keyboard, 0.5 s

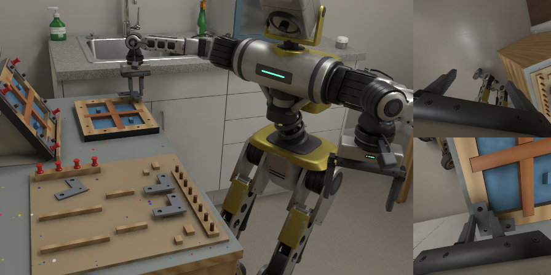R -250 612 1599, 3 100 -6, -93 0 -37, 29. L 329 467 700, 0 100 0, -96 0 30, 110. Base. Camera 671, 2 45 89, 100 -6 0

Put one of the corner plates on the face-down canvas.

R> a1 f19 z13
